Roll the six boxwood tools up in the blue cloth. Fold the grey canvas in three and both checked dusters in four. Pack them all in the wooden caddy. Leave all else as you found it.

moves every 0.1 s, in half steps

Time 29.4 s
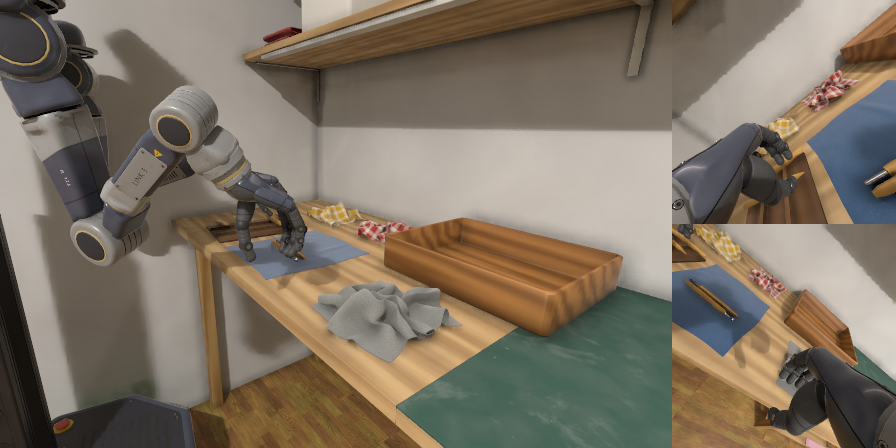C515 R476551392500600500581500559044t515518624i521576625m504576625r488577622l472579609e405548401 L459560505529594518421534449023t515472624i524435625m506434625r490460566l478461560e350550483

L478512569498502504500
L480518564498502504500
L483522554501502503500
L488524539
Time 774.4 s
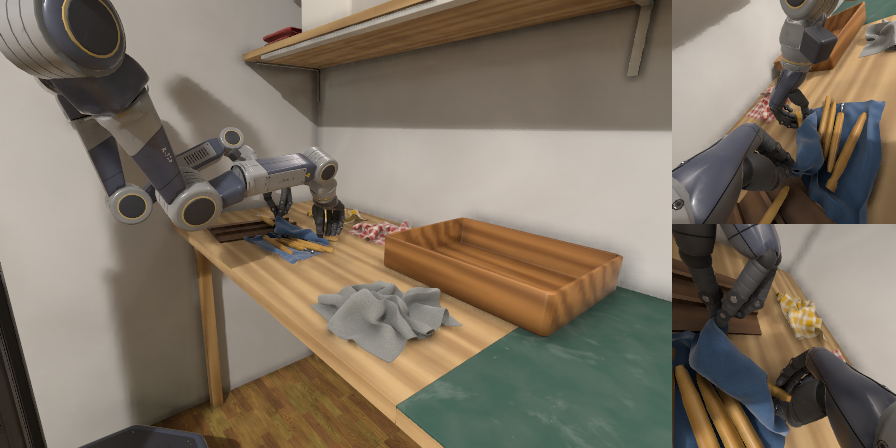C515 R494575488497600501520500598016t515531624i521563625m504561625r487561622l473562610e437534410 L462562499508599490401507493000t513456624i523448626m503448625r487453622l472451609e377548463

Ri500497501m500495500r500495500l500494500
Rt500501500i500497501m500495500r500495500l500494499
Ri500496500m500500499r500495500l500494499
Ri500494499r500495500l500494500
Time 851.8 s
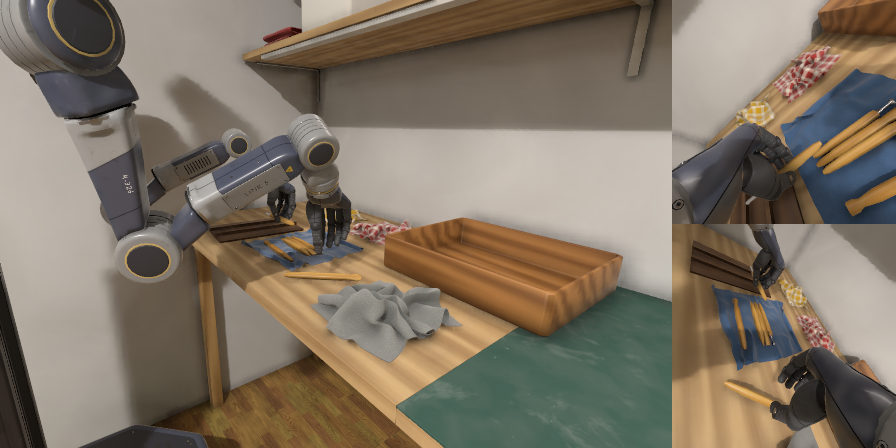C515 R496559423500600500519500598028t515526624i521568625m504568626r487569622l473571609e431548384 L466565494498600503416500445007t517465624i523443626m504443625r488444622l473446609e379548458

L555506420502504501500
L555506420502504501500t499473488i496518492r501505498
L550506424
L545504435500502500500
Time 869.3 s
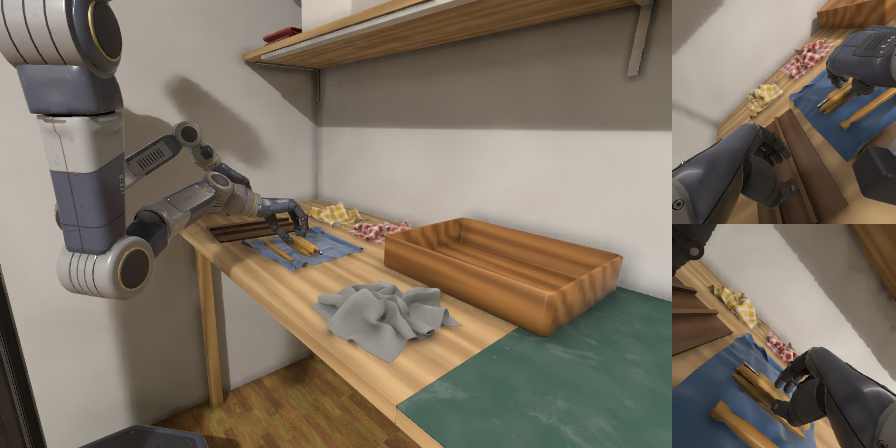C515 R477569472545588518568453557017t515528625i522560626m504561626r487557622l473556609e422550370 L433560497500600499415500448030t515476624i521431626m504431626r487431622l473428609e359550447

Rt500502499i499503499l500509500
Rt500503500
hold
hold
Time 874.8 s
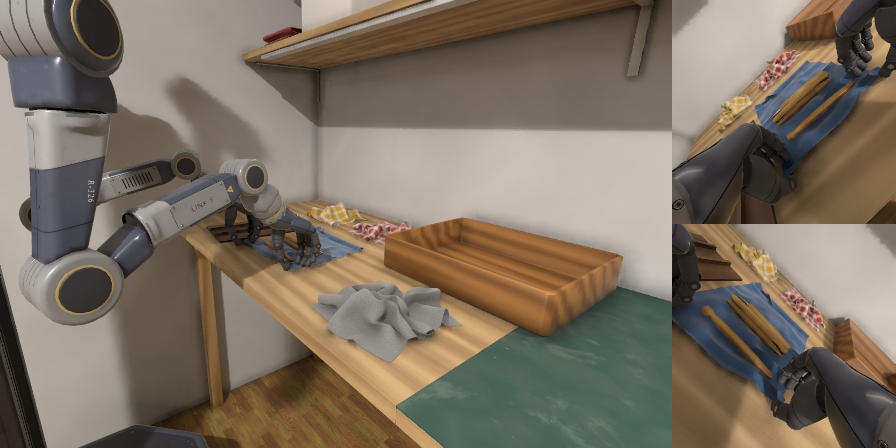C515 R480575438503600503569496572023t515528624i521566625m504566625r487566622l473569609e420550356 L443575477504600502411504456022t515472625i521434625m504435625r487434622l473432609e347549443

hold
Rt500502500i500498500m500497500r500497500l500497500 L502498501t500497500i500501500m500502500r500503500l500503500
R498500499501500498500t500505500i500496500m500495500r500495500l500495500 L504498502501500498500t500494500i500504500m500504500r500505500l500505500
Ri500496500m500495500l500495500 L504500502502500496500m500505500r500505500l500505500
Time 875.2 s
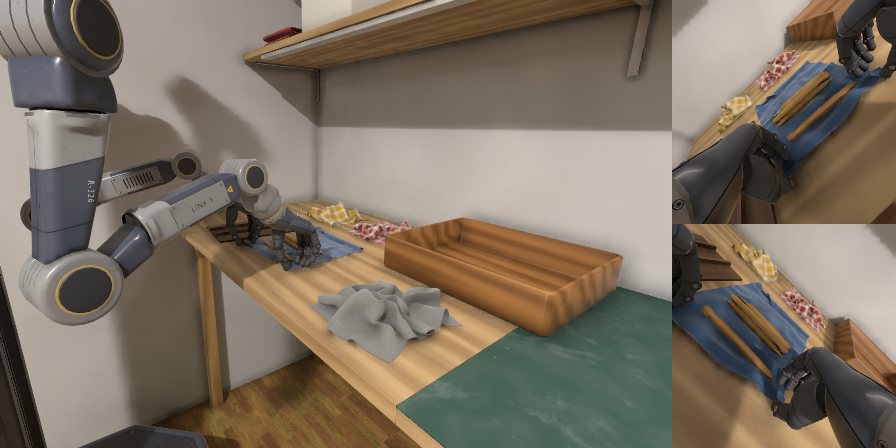C515 R480575438503600503569496572020t515529624i521564625m504563625r487564622l473566609e420550356 L444575477504600502411505456018t515469625i521436625m504436625r487436622l472434610e347549443

R499500497504500497500i500495500m500495500r500495500l500495500 L502500501t500495500i500504500m500505500r500506500l500506500
Rt500504500i500495500m500495500r500495500l500495500 L502498501502500496500t500495500i500504500m500505500r500506500l500506500
R498502499504500497500t500504500i500495500m500495500r500495500l500495500e505498485 L502498501502500496500t500495500i500504500m500505500r500506500l500506500
R498502499504500495500t500504500i500495500m500495500r501495500l500495500 L502500501503500495500t500495500i500504500m500505500r500506500l500506500
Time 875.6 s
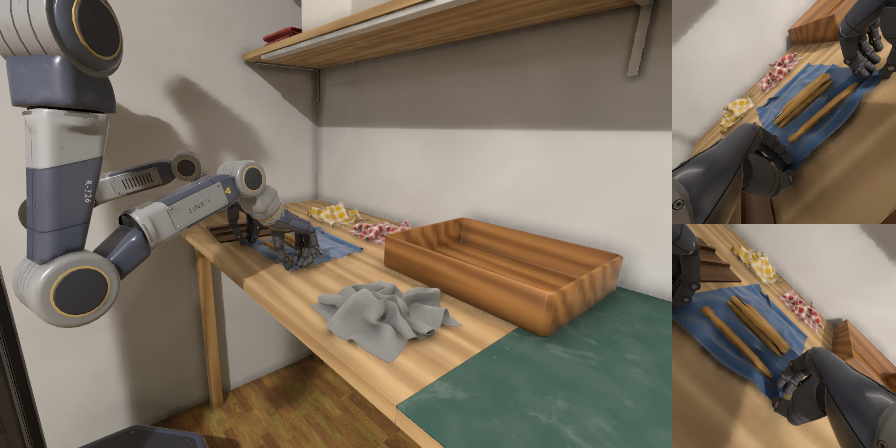C515 R480575438504600505569494572010t515533624i521559625m504558625r487558622l473561609e420550353 L444575477507600503411507456008t515464625i521440625m504442625r487442622l472441610e346549442

R497502496504500495500t500505500i500495500m500495500r500495500l500495500 L502500501503500493500t500495500i500504500m500505500r500506500l500506500
R499502497t500505500i500495500m500494500r500495500l500495500 L502500501t500495500i500504500m500505500r500506500l500506500
Rt500505500i500495500m500494500r500495500l500495500 Lt500494500i500504500m500505500r500506500l500506500
R500502500501500498500t500506500i500495500m500494500r500494500l500495500 Lt500495500i500505500m500505500
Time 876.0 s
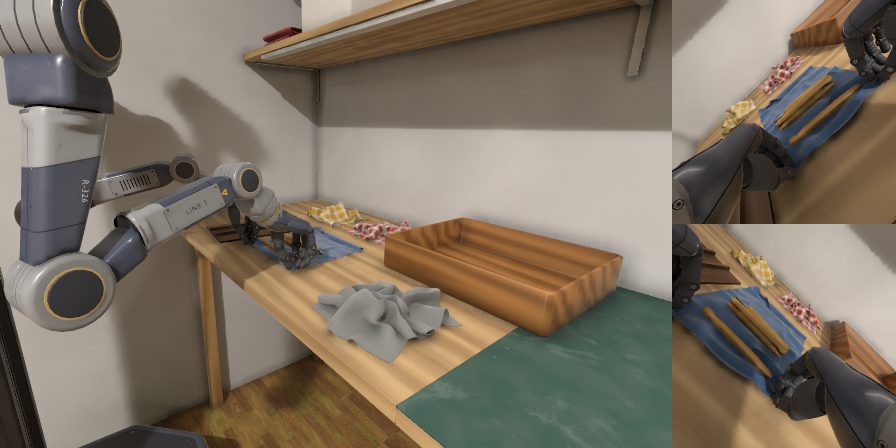C515 R480575438506600507569491572000t515538625i521552626m504550626r487552622l472554609e420549351 L445575478510599505411511456000t515458625i521445625m504448626r487450622l472449610e345548442

Rt500506500i500494499l500495500 Lt500494499i500505500m500506500
Rt500508499 Li500507499
Rt500506499i499497499 Li500507498
Rt502516494i498492497m501495497 Lt501486496i499508497m501504498
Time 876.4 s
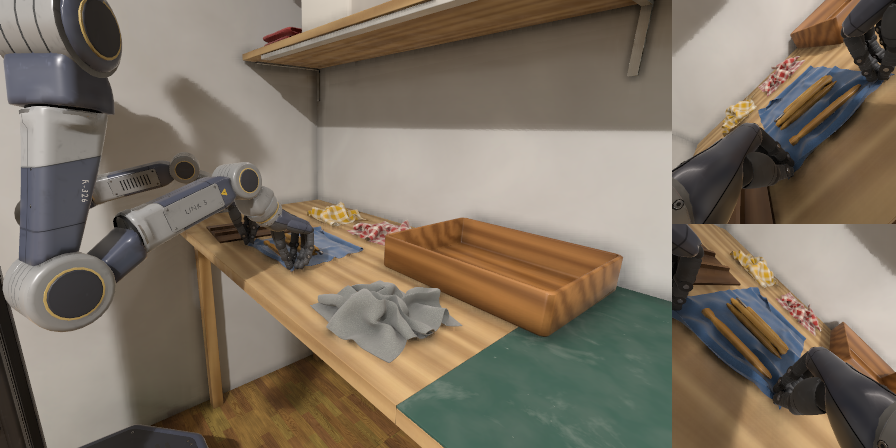C515 R480574438507599508569490572000t515539626i522551626m504549627r487547622l472549609e421549351 L445575478510599505411511456000t515457626i522448626m504452626r487453622l472451610e345548442

Rt503526489i498486494m501492495 Lt502475491i498513495m501507496
Rt504532484i498482492m501490494 Lt504467485i498516493m501509495
Rt504531485
Lt505471486i499517492
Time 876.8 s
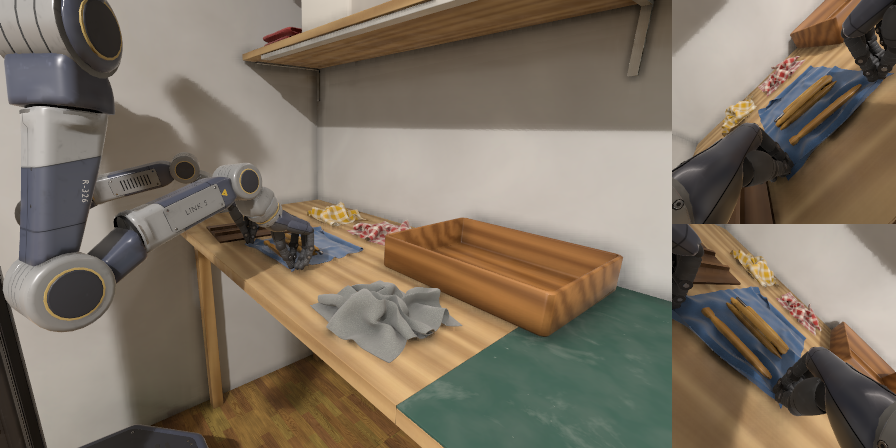C515 R480575438507599507569490572000t514543624i522548625m502548626r487547622l472549609e421549351 L445575478510599505411511456000t512452624i519447626m502452626r487453622l472451610e345548442

hold
hold
R497496496 L499494497
R494492495 L497490496
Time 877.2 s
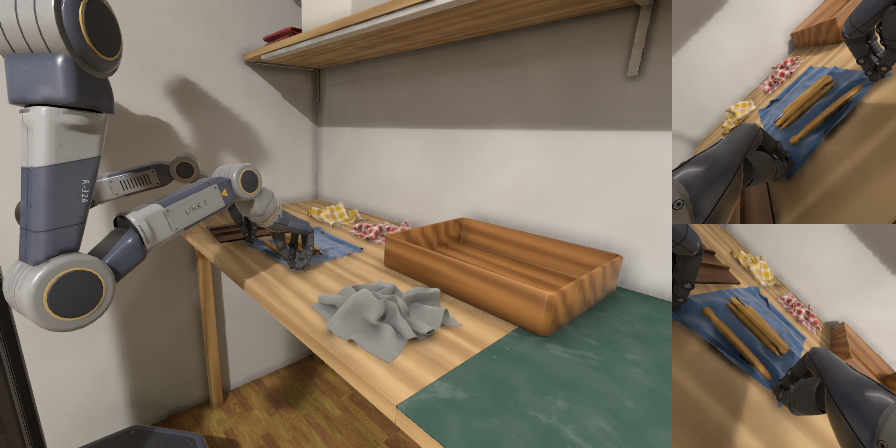C515 R480575437507600507569490572000t513545624i521547625m502548626r487547622l472549609e421549350 L445575478510599504411511456000t513449623i522448626m502453626r487453622l472451610e345548442

R492488494 L496488498m503508495
R490488493 L496488498
R493490497 L498492499
L498496499t501504501i498502499m500500499r500498500l500499500
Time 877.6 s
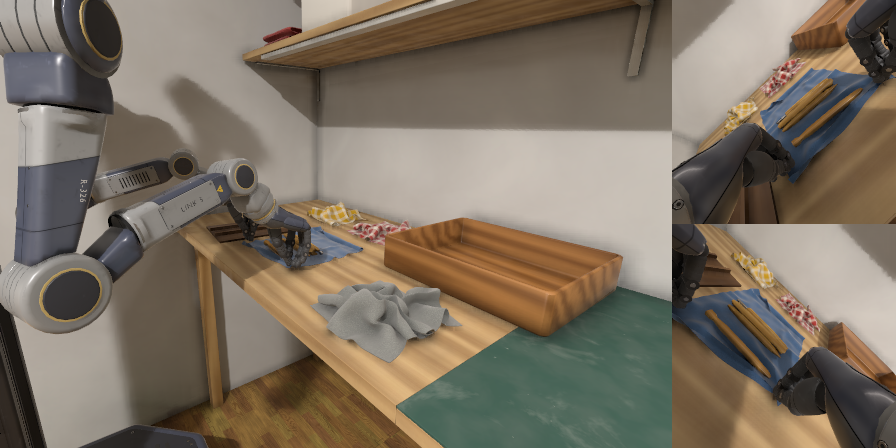C515 R478573436507599507569490572000t513545624i521547625m502548626r487547622l472549609e421549349 L445572477510599505411511456000t515449623i523447626m505451626r487453622l472451610e345548442

Lt500507501m499498499r500496500l501496500
Lt500507501
hold
Lt501497498i499508498m500500499
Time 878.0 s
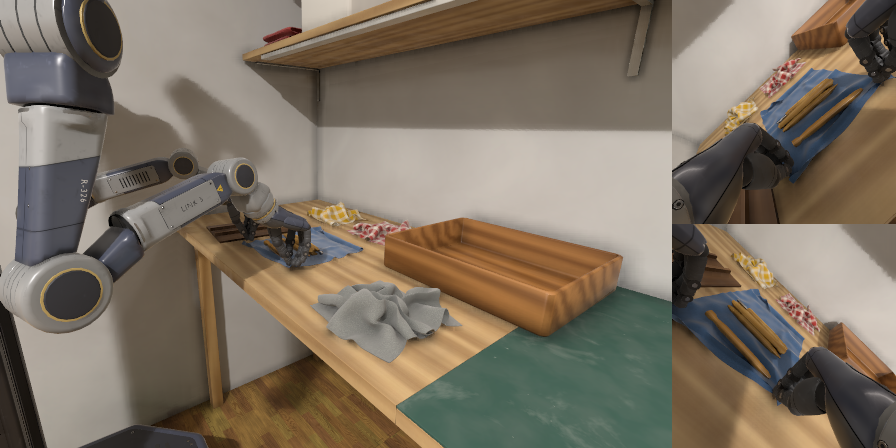C515 R478573437507599507569490572000t513545624i521547625m502548626r487547622l472549609e421549349 L445572477510599505411511456000t514453623i521446626m504451625r487449622l473447610e345548442

Lt501501499i500505498m500499500
Lt501502500i500504499
Lt501503500m499498501
hold
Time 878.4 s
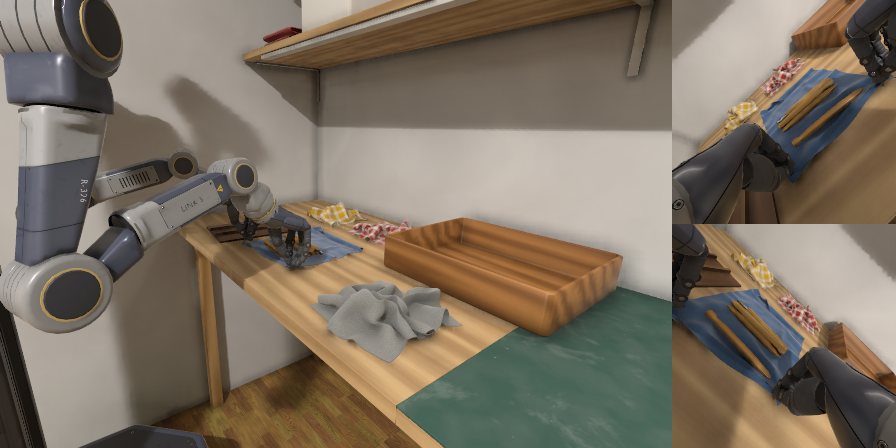C515 R478573437507599507569490572000t513545624i521547625m502548626r487547622l472549609e421549349 L445572477510599505411511456000t514454623i522448626m504452624r487449622l473447610e345548442

Lt500501500
hold
Lt501498499
Li501500500
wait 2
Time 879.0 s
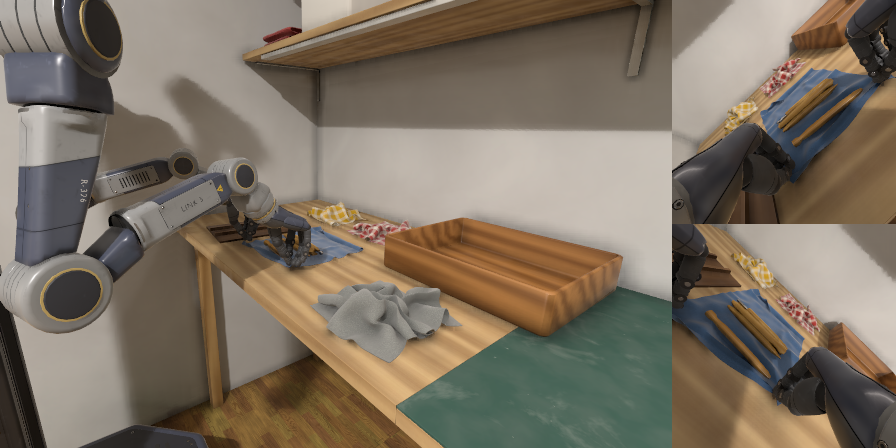C515 R478573437507599507569490572000t513545624i521547625m502548626r487547622l472549609e421549349 L445572477510599505411511456000t513457623i522450626m503449625r487449622l473447610e345548442

Li500499500
hold
Lm500501500
hold
Lt501498499m501501500
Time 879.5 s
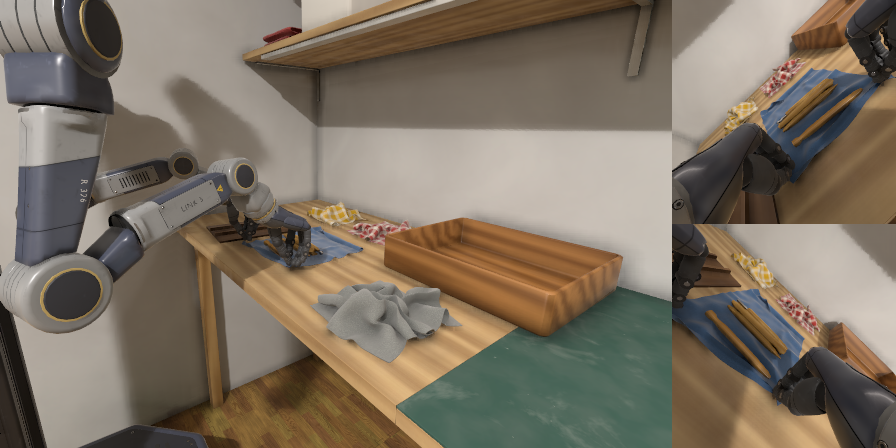C515 R478573437507599507569490572000t513545624i521547625m502548626r487547622l472549609e421549349 L445572477510599505411511456000t513457623i522451625m503450625r487449622l473447610e345548442

Lt501499499
hold
hold
hold
Li501497501
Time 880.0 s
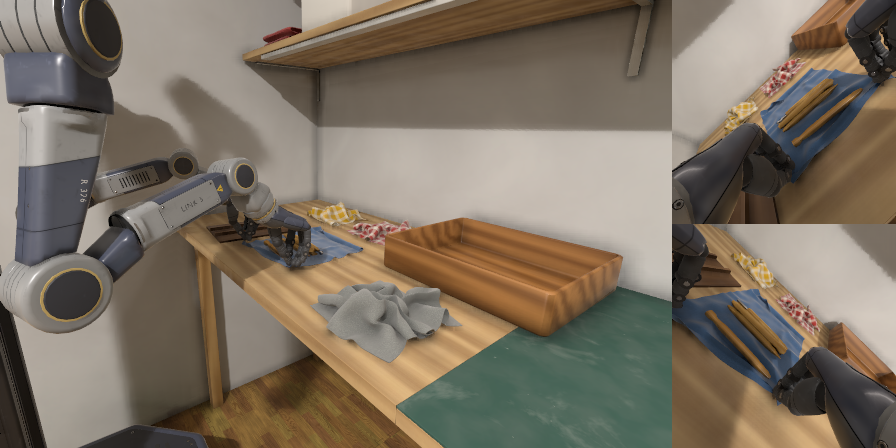C515 R478573437507599507569490572000t513545624i521547625m502548626r487547622l472549609e421549349 L445572477510599505411511456000t513458623i522451625m504450626r487449622l473447610e345548442

hold
Lt500498499m500501499
hold
Li500499500
hold
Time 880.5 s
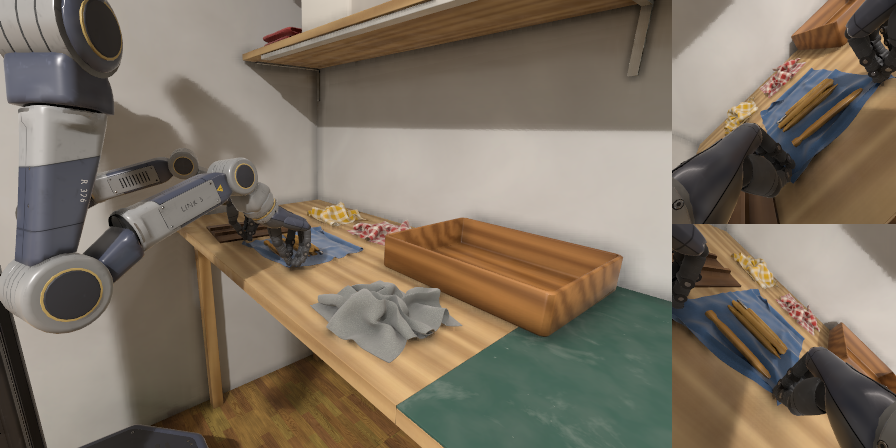C515 R478573437507599507569490572000t513545624i521547625m502548626r487547622l472549609e421549349 L445572477510599505411511456000t513457622i523450625m504450625r487449622l473447610e345548442

hold
hold
hold
hold
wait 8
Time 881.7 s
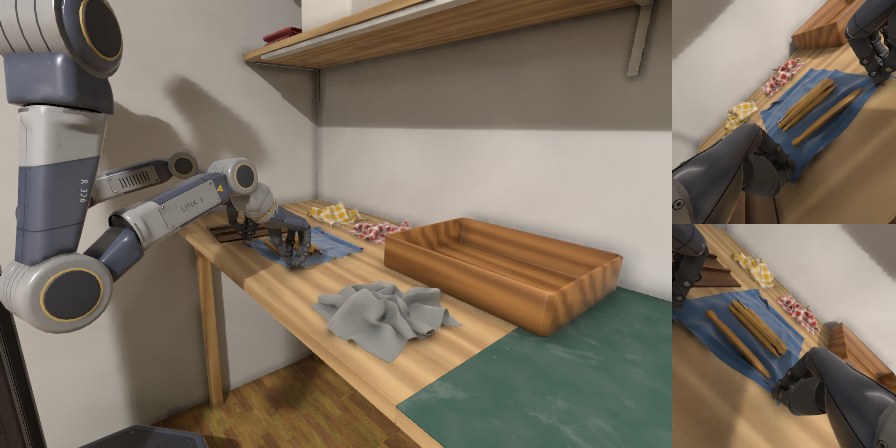C515 R478573437507599507569490572000t513545624i521547625m502548626r487547622l472549609e421549349 L445572477510599505411511456000t513458622i522451625m504450625r487449622l473447610e345548442

hold
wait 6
Li501497501
hold
hold
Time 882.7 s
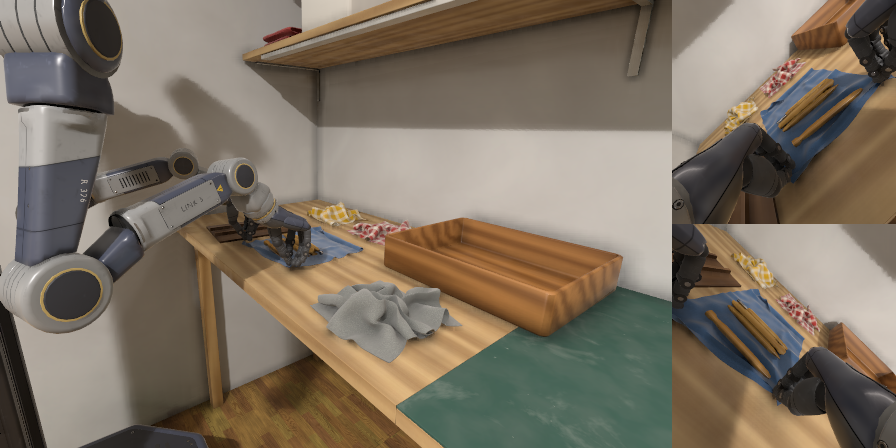C515 R478573437507599507569490572000t513545624i521547625m502548626r487547622l472549609e421549349 L445572477510599505411511456000t513458622i523450626m504450625r487449622l473447610e345548442

hold
Li500499500
hold
Li500499500
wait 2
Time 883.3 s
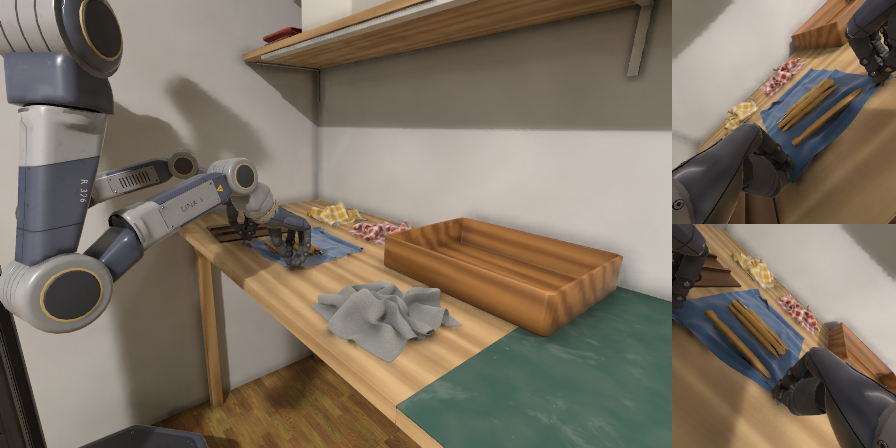C515 R478573437507599507569490572000t513545624i521547625m502548626r487547622l472549609e421549349 L445572477510599505411511456000t513458622i523451625m504450625r487449622l473447610e345548442

hold
hold
hold
hold
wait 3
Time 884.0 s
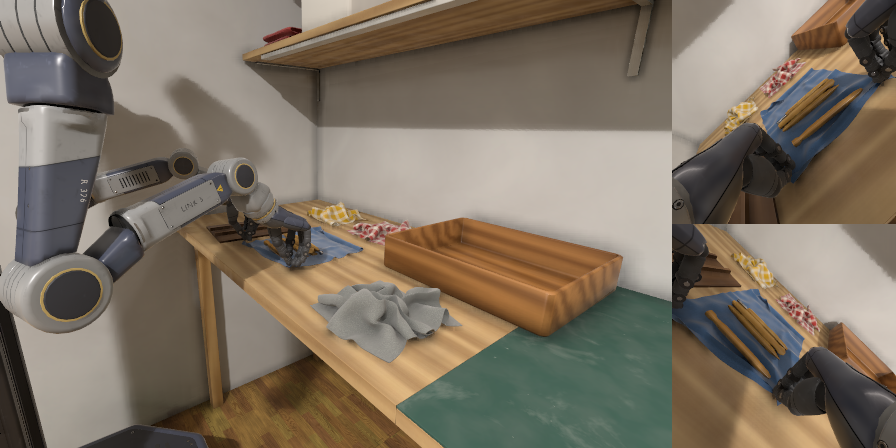C515 R478573437507599507569490572000t513545624i521547625m502548626r487547622l472549609e421549349 L445572477510599505411511456000t513458622i523451625m504450625r487449622l473447610e345548442

hold
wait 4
L499498497i501497501
L497496496t500503500i501494501m500497500r500497500l499496500
L495496496499500502500t499512501i501487502m500493500r500493499l499492500
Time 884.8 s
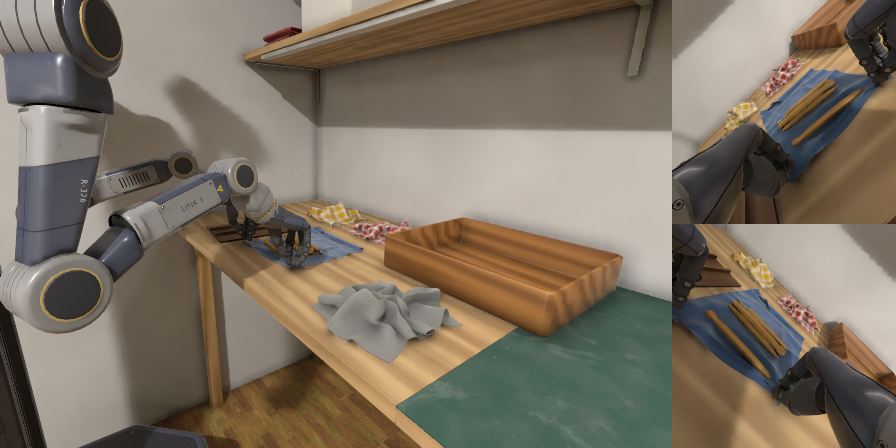C515 R478573437507599507569490572000t513545624i521547625m502548626r487547622l472549609e421549349 L445572477510599505411511456000t513458622i523449626m504450625r487448622l473446610e345548442

L495496496498500504500t499517501i500483501m500488501r500487500l498487500
L497496496t500514501i501484501m500488500l500490500
L497496496499500502500t501507501i499489500m500491501r500492500l501493500
L496496498i499497499m500495500
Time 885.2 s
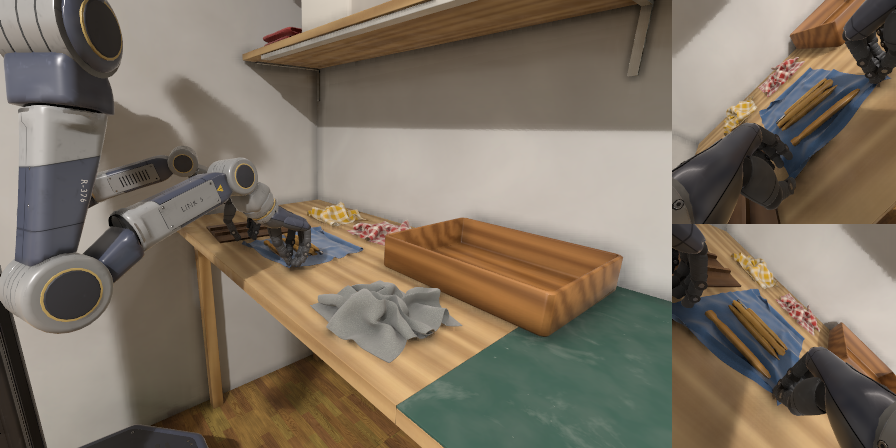C515 R478573437507599507569490572000t513545624i521547625m502548626r487547622l472549609e421549349 L444572476508600504411508456024t513474623i523433627m504437625r487436622l472434610e346549442

L498496499499500502500t501500500
Lt501499500i499502498
L498500499
L498504499t501499501
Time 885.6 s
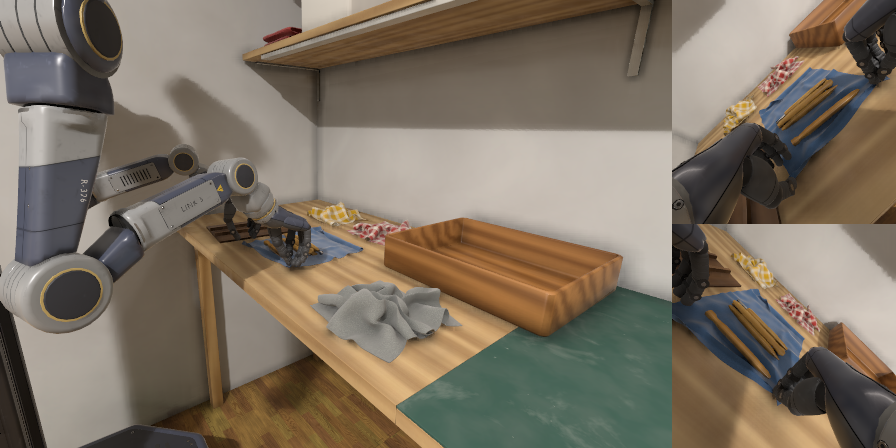C515 R478573437507599507569490572000t513545624i521547625m502548626r487547622l472549609e421549349 L444571476507600503411508456024t514474624i522434626m504435625r487434621l473433610e347549443

L498506499
L498510499
L498512499t501499500i499501500
L498510499
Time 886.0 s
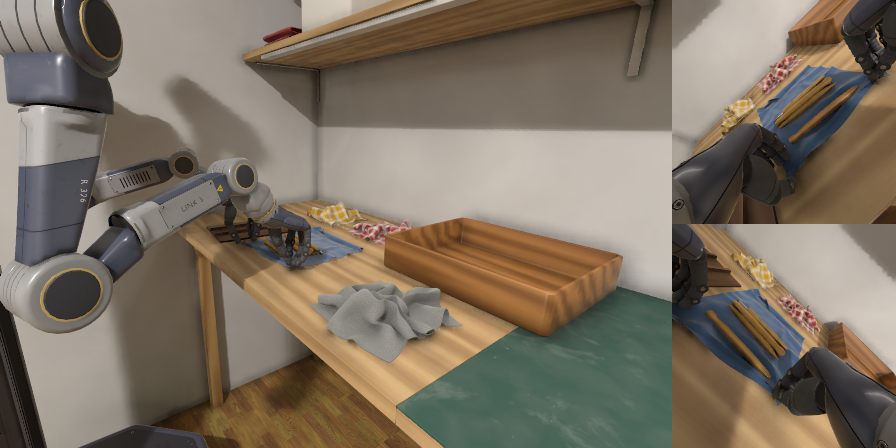C515 R478573437507599507569490572000t513545624i521547625m502548626r487547622l472549609e421549349 L444573476507600503411507456023t515473624i521434625m504435625r487434621l473433610e346548442

L498508499
L498506499
hold
hold
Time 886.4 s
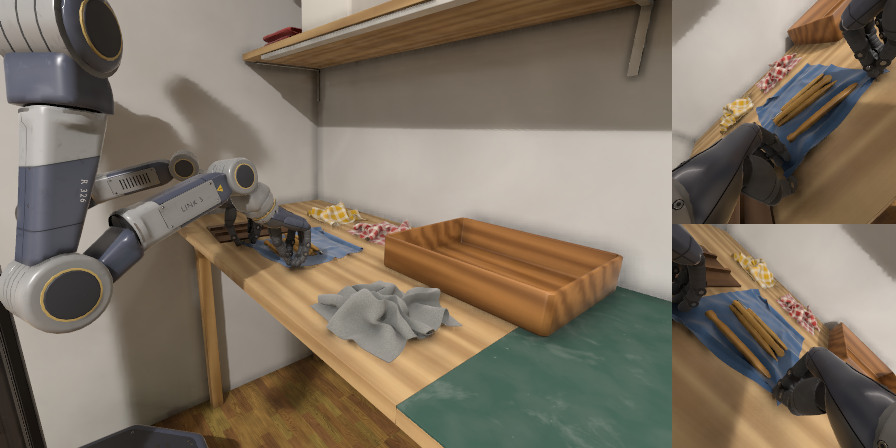C515 R478573437507599507569490572000t513545624i521547625m502548626r487547622l472549609e421549349 L444575476507600503411507456022t515472624i521435625m504435625r487434621l473433610e345548442

hold
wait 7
Lt500495500i500505500m500505500r500505500l500506500
L496500498
L495500497i500505500m500505500l500506499
